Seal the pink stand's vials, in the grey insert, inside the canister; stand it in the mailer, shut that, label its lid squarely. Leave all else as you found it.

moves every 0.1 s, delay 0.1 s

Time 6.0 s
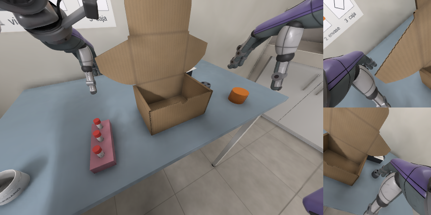C542 R554528312500600500471500596096t515488623i521606624m504606625r487607622e615489237 L451538324500600500529500404096t515512623i521394624m504394625r487393622e399515258

hold
R500498500 L500498500
R500494500e503499502 L500494500e502502502
R500489499e504496504 L500489499e503501503
R500485499e505490504 L500484499e504497503
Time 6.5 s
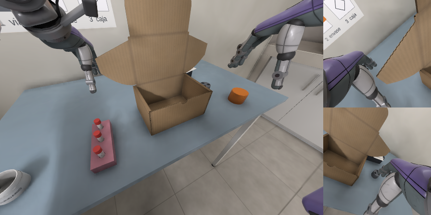C542 R554527313500600500471500596096t515488623i521606624m504606625r487607622e616491238 L451538324500600500529500404096t515512623i521394624m504394625r487393622e400518260

R501480500e504485503 L500480500e505491502
R500476500e503482503 L500475500e506487502
R500473500e502481503 L500473500e506486502
R500475500500500500500e501481502 L500475500e505485501
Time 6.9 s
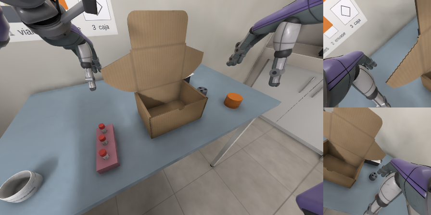C542 R554526315500600500471500596096t515488623i521606624m504606625r487607622e616493242 L450536326500600500529500404096t515512623i521394624m504394625r487393622e402522263

R500479500e501482501 L500480500501500500500e504485500
R500481500e501483501 L500481500e503486500
R500481500e501483501 L500480500e504486500
R500481500501500500500e501483501 L500481500e504485500
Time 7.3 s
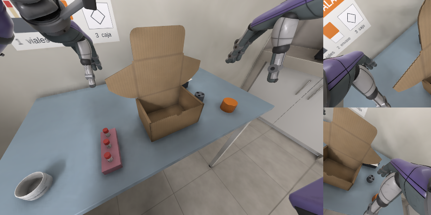C542 R553525316500600500471500596096t515488623i521606624m504606625r487607622e616492244 L449535328500600501529501404096t515512623i521394624m504394625r487393622e403522264

R500481500e501482501 L500482500e503484500
R500479500e501480501 L500479500e504483500
R500477500e500478501 L500477500e504481500
R500478500e500479501 L500478500e504482500
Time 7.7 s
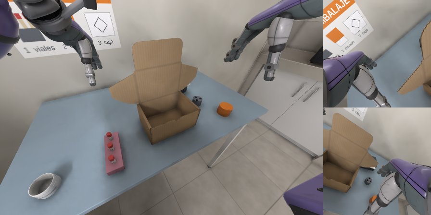C542 R553525318500600501471499596096t515488623i521606624m504606625r487607622e616493246 L449535330500600501529501404096t515512623i521394624m504394625r487393622e403524266

R500478500e500479500 L500478500e504482500
R500478500e500479500 L500478500e504482500
R500480500e501480500 L500479500e504482499
R500479500e501479500 L500479500e504482499
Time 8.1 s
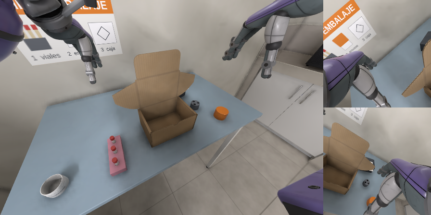C542 R552525320500600501471499596096t515488623i521606624m504606625r487607622e615493248 L448535332500600501529501404096t515512623i521394624m504394625r487393622e404525267

R500478500e501478500 L500478500e504481499
R500478500e501477499 L500478500e504480498
R500478500e501477499 L500478499e504480498
R500477500e500476499 L500477500e505480498
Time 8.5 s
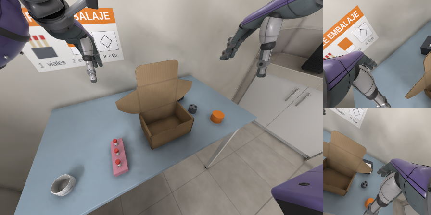C542 R551525322500600501471499596096t515488623i521606624m504606625r487607622e615493250 L448535334500600501529501404096t515512623i521394624m504394625r487393622e405527269

R500478500e501477499 L500479500e505482497
R500480500e501476499 L500480500e505482497
R500481500e501475499 L500480500e506482496
R500483500e501475499 L500483500e506484495
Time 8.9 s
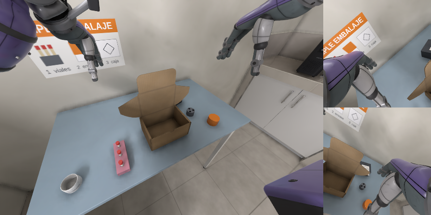C542 R550527326500600501471499596096t515488623i521606624m504606625r487607622e614493254 L446536338500600501529501404096t515512623i521394624m504394625r487393622e406530272

R499486501e501476499 L500488501e506487494
R499493501499500500500e500484501 L500495501e505494497
R500499501e500495503 L500501501499500500500e505502500
R500501501 L500503501
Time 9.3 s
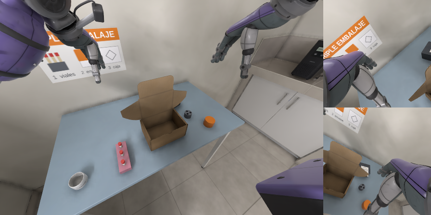C542 R549531330500600499471501596096t515488623i521606624m504606625r487607622e613493258 L445542342500600500529500404096t515512623i521394624m504394625r487393622e407534274

hold
hold
hold
R500499500
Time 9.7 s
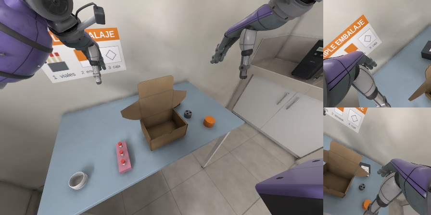C542 R549531330500600500471500596096t515488623i521606624m504606625r487607622e613493258 L445541342500600500529500404096t515512623i521394624m504394625r487393622e407534274

R498501501500497500500
R495503501500493500500e504512508
R492504501501488501500e507523515
R491506502502484502500e510533518
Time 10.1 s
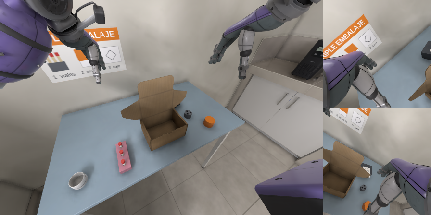C542 R547532330500600500462500593096t515488623i521606624m504606625r487607622e614497261 L445541342500600500529500404096t515512623i521394624m504394625r487393622e408534274

R493507503503481504500e511541519
R497509504503481505500e511549518
R503510504505482505500e510554513
R511512505507484506500e509559507
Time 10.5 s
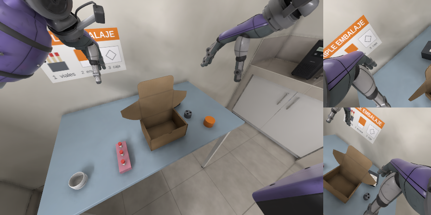C542 R545535332493600504439492579096t515488623i521606624m504606625r487607622e618517268 L445541342500600500529500404096t515512623i521394624m504394625r487393622e407534274

R518512505508487506500e507558500
R523513504507490506500e505555493
R526514503507494505500e503547487
R526514501505497503500e501538486
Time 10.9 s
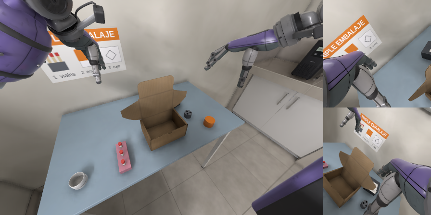C542 R554541334483598513430479568096t515488623i521606624m504606625r487607622e620539266 L445541342500600500529500404096t515512623i521394624m504394625r487393622e407534274

R522511500504499502500e500528488
R515508500503499501500e500517491
R507504500
hold
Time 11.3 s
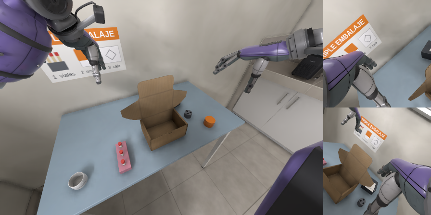C542 R561544334481596518429474565096t515488623i521606624m504606625r487607622e620548262 L445541342500600500529500404096t515512623i521394624m504394625r487393622e407534274

hold
hold
R500500500e498504503
Re497509504
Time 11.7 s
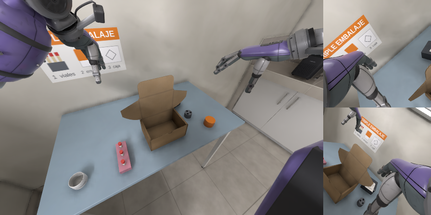C542 R560544334481597517429474566096t515488623i521606624m504606625r487607622e620548262 L445541342500600500529500404096t515512623i521394624m504394625r487393622e408534274

Re494514508
Re493514509
Re492515511
Re491516511
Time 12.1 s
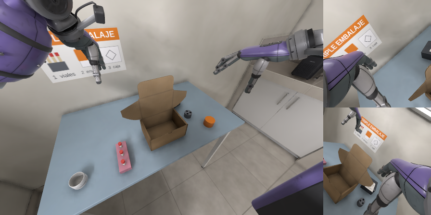C542 R560544334481597518429474566096t515488623i521606624m504606625r487607622e617554266 L445541342500600500529500404096t515512623i521394624m504394625r487393622e407534274

Re490516512
hold
hold
hold
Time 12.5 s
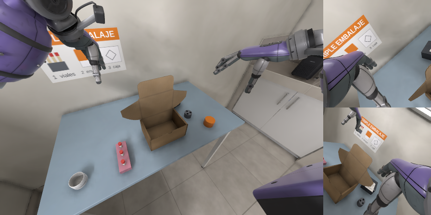C542 R560544334481597518429474566096t515488623i521606624m504606625r487607622e615558269 L445541342500600500529500404096t515512623i521394624m504394625r487393622e407534274

hold
Ri499500500m500495500r500499500
Ri497500500m500471496r500482501
Ri495500500m501446477r501452490
Ri495500500m502447460r502437461
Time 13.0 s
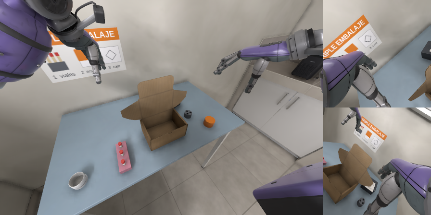C542 R560544334481597518429474566088t515488623i518605624m504576620r488586622e615558269 L445541342500600500529500404096t515512623i521394624m504394625r487393622e407534274

Rm502468455r502455449
Rm501489470r502481460
Rr501498479
Rm500499496
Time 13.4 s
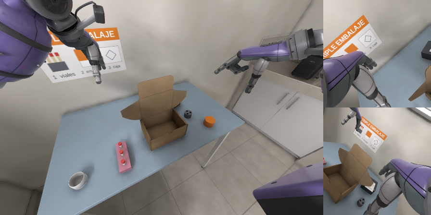C542 R560544334481597518429474566072t515488623i515605624m506544575r490540571e615558269 L445541342500600500529500404096t515512623i521394624m504394625r487393622e407534274

Rr500500495
Rr500500498
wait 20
R500501500500501500500t500502501i500498501 L500498500
R498509504499503500500t500501500i500499500 L499489498e498489499
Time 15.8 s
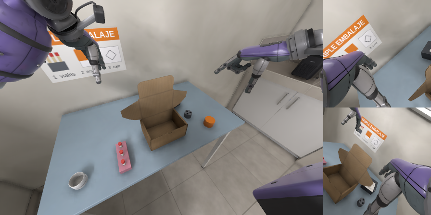C542 R560544334481597518429474566071t515488623i515605624m506544574r490540566e615558269 L445541342500600500529500404096t515512623i521394624m504394625r487393622e407534274

R496518510498506499500t500503501i500498501 L496480494500502499500e492480494
R493528516497510499500 L486477481501506496500e475478478
R491535520497513499500t500503501i500499500 L477480467501511493500e461483462
R489542522496516498500t500507502i500493502m500500499r500500499 L469482456502514491500e456495452
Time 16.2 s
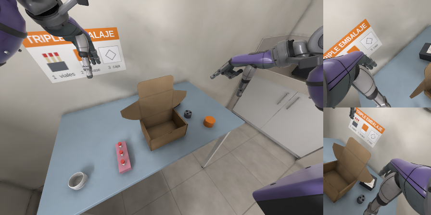C542 R558555340484597516438478575067t515491624i515602625m506544574r490540566e614560268 L441532334505600501521500402096t515512623i521394624m504394625r488393622e398526266

R489544523496516498500t500502500i500497500m501500500r499500500e497504502 L467486453502517490500e460508450
R490545525496517498500t500507502i500492502m501500500r500500499e496503507 L464497456504521490500e463520444
R490547527496517498500t500518502i500481502m500500497r500500498e493505511 L460511462506524490500
R490544526496517498500t500502500i500502499m499500500r501500500e488510515 L460526472509526492500
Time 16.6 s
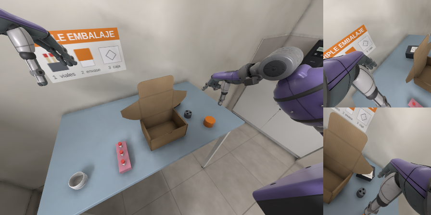C542 R554573350491599512457485589052t515500626i515589628m507544573r490540565e613561271 L427531317519598503494505400096t515512623i521394624m504394625r488393622e383533244

R489545526496517498500t500498498r500500501 L460536479511526494500
R489545526496517498500t500493498i500514497m500500502 L461539480511521497500
R490546526496518498500t500499499i500505498 L460533474511514500500
R490544525496517498500t500503500i500500499 L463518464509504505500
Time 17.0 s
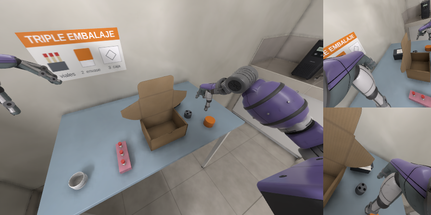C542 R550592361495600507480492598054t515499625i515592627m506544574r490540566e603570278 L411545308526596512465521409096t515512623i521394624m504394625r487393622e377541217

R490544525496517498500t500515501i500493501m500500498r500500498 L467505456507496508500
R490543525496516498500t499500500i500510498m500500501r500500501 L471496453505490509500
R491541523496515498500t499501499i499507497m500500501r500500501 L474494455503488509500e524435426
R493532518497512498500i500503497m500500501r500500501 L478494463503489507500
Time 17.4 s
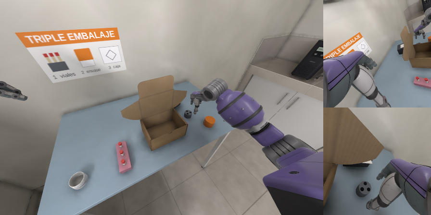C542 R546610371499600501502499600049t515504625i515594627m506543574r490540566e589579286 L398546290512597522472525407096t515512623i521394624m504394625r487393622e382520186

R495524514498509499500i500495498 L483495473502492505500
R497513508t501512500i501492501m500500499r500500499 L490498485501495502500
R499505503t501526498i501477499m500500497r500500497 L496499494500498501500
Rt500498500i499500500m500500501r501500500
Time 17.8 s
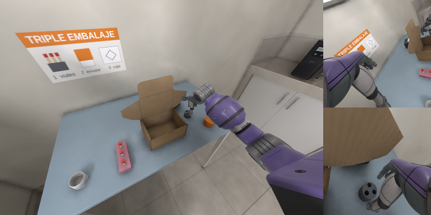C542 R545617374500600500510500600025t515520624i516577626m506544573r490540564e584582288 L393544283506597526479526406096t515512623i521394624m504394625r487393622e388513175

Rt500490500i499506499m500500501r500500501
hold
hold
R497506501t500502500i500499500
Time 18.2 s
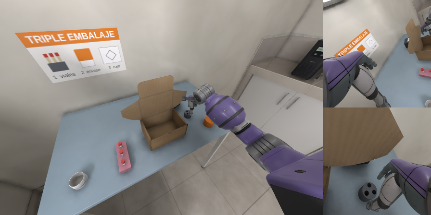C542 R545617374500600500510500600046t515505624i515588626m506544574r490540566e584582288 L393544283505597525479526406096t515512623i521394624m504394625r487393622e388513175

R495512502t500506500i500496500
R495517502
R498515501t500504500i500496500
R499511500t500504500i500496500
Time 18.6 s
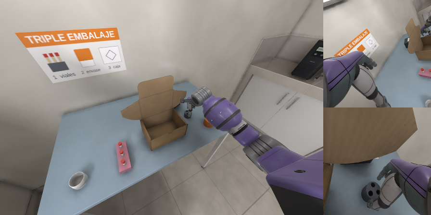C542 R543622375500600500510500600038t515511624i515584626m506544574r490540566e582584287 L393544283505597525479526406096t515512623i521394624m504394625r487393622e388513175

Ri500496500
Rt500502500
Rt500507499i501493499m500500498r500500498
Rt500503500i500496500m500500501r501500500
Rt500504500i500495500m500500501r500500501
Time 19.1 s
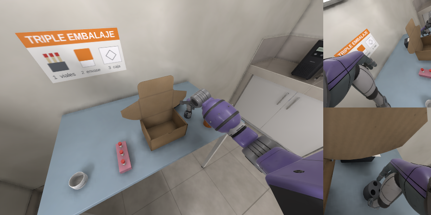C542 R543623375500600500510500600029t515516624i515578625m506544573r490540565e581584287 L393544283505597525479526406096t515512623i521394624m504394625r487393622e388513175

Rt500499500i500499500m500500501r500500501
Rt500505499i500494499m500500499r500500499
Rt501511498i501489498m500500497r500500497
Rt501515498i501487498m500500497
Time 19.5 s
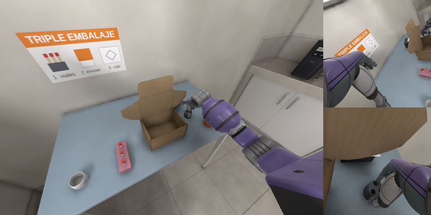C542 R543623375500600500510500600027t515518624i515575625m506544573r490540565e581584287 L393544283505597525479526406096t515512623i521394624m504394625r487393622e388513175

Rt501513498m500500497r500500497
Rt501515498i502486498m500500497r500500497
Rm500500497
Rm500500497r500500497
hold
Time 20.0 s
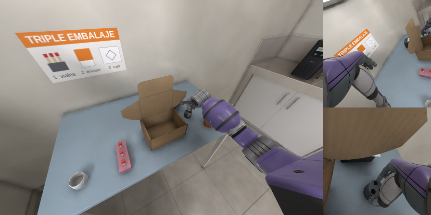C542 R543623375500600500510500600026t515519624i515575625m506544569r490540561e581584287 L393544283505597525479526406096t515512623i521394624m504394625r487393622e388513175

Rt500514498m500500497r500501497
R500498500
R500490500
R500481498m500500497r500501498
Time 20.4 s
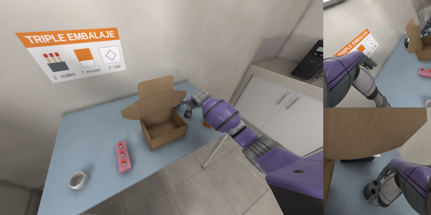C542 R543623375500600500510500600026t515519624i516575625m506544566r490541558e582584287 L393544283505597525479526406096t515512623i521394624m504394625r487393622e388513175

R500473491500497503500
R500468481500494507500
R501465471499492510500t502514497m500501499r500501499
R500466465499491511500
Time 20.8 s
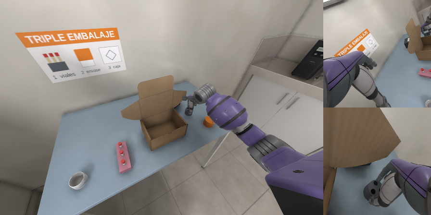C542 R543611369494600500504500600026t514519624i516575625m506544563r490542556e589581284 L393544283506597525479526406096t515512623i521394624m504394625r487393622e388513175

R496469462499492509500
R491471461
R484474459499500500500
R480478458499504495500
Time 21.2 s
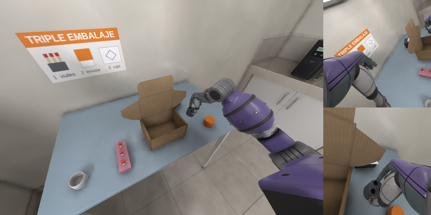C542 R540598354484599499496501600026t515519624i516575625m506545563r490543556e597578278 L393544283506597525479526406096t515512623i521394624m504394625r487393622e388513175

R478483461499507492500
R477485464500509490500
R480487470500508491500
R485490478500506494500e484498519
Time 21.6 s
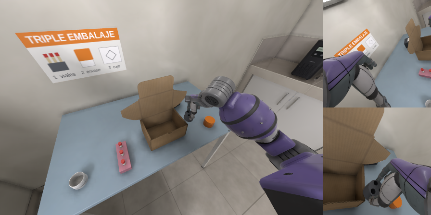C542 R531591337497600500507500600026t515519624i516575625m506545563r490543556e591580284 L393544283505597525479526406096t515512623i521394624m504394625r487393622e388513175

R492495489500504497500e493495513
hold
hold
R500500500
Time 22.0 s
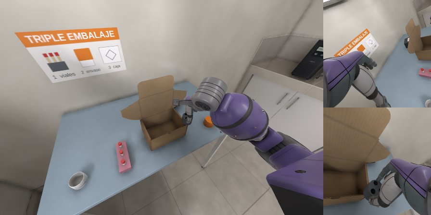C542 R529589334500600500511500599026t515519624i516575625m506545563r490543556e589578287 L393544283505597525479526406096t515512623i521394624m504394625r487393622e388513175

hold
B498500506
B495499517
B492498531
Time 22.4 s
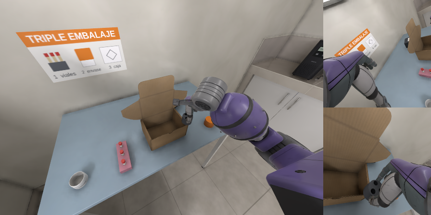C542 R530589334500600500511500599026t515519624i516575625m506545563r490543556e590578286 L393544283506597525479526406096t515512623i521394624m504394625r487393622e388513176

B489496543
B485495555
B482495565
L501499499 B481495570
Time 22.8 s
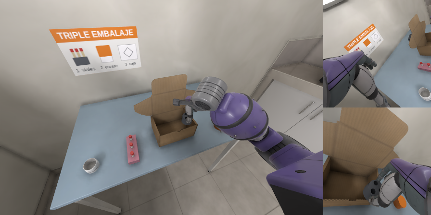C542 R529589334500600500511500599026t515519624i516575625m506545563r490543556e589578287 L393544283506597525479526406096t515512623i521394624m504394625r487393622e388513175

B480494577
B479493579
B479493581
B479493578
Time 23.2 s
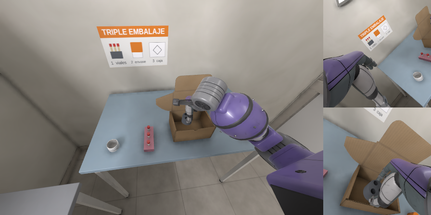C542 R529589334500600500511500599026t515519624i516575625m506545563r490543556e589578287 L393544283506597525479526406096t515512623i521394624m504394625r487393622e388513175

B480493576
B481494572
R500500500 B483495564
B486496554
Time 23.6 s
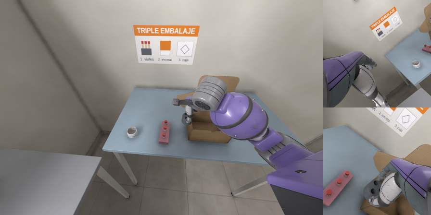C542 R529589334500600500511500599026t515519624i516575625m506545563r490543556e589578287 L393544283506597525479526406096t515512623i521394624m504394625r487393622e388513175

B489497543
B492498530
B495499518
hold
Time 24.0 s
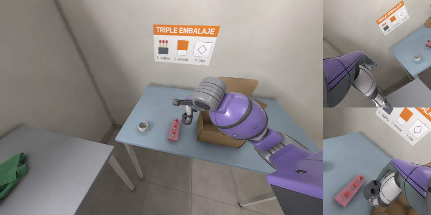C542 R529589334500600500511500599026t515519624i516575625m506545563r490543556e589578287 L393544283505597525479526406096t515512623i521394624m504394625r487393622e388513175

hold
hold
hold
hold
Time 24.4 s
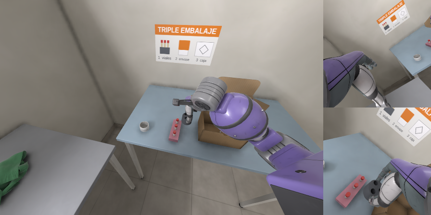C542 R529589334500600500511500599026t515519624i516575625m506545563r490543556e589578287 L393544283505597525479526406096t515512623i521394624m504394625r487393622e388513175

R491503502500499500500t503514498
R479506506
R466510510500498500500
R459512512500497500500
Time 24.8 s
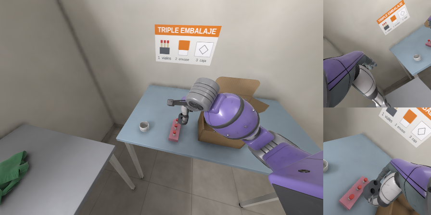C542 R522591336500600500509500600026t517519624i516575625m506545563r490543556e582580290 L393544283505597525479526406096t515512623i521394624m504394625r487393622e388513175

R453515513500496500500t500514497
R452515514501497500500
R451515514501497500500
R449515514500496501500
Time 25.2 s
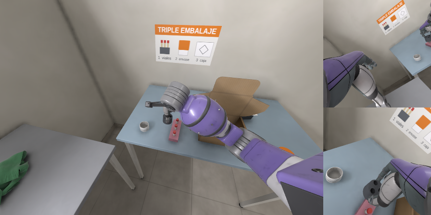C542 R502598342500600500504500600026t517519624i516575625m506545563r490543556e565583296 L393544283505597525479526406096t515512623i521394624m504394625r487393622e388513175

R450515514500496501500
R451515514501497501500e462497508
R453516513501497500500
R458517512500497501500
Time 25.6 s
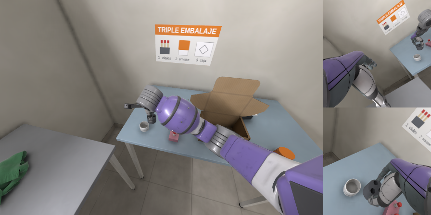C542 R482604348500600500499500600026t517519624i516575625m506545563r490543556e549583299 L393544283505597525479526406096t515512623i521394624m504394625r487393622e388513175

R473520508500498501500
R488521504
R498514501t499513498
R501506500
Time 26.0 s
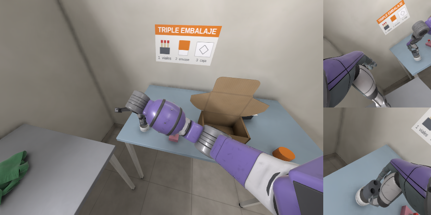C542 R474611350500600500498500600026t516519624i516575625m506545563r490543556e543584298 L393544283505597525479526406096t515512623i521394624m504394625r487393622e388513175

hold
hold
R499503500
R498506500
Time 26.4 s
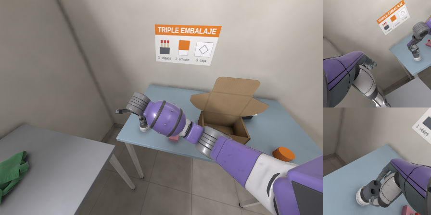C542 R474612350499600500498500600026t515519624i516575625m506545563r490543556e543584298 L393544283505597525479526406096t515512623i521394624m504394625r487393622e388513175

R498508499
R499508499
R500510500
R500512500
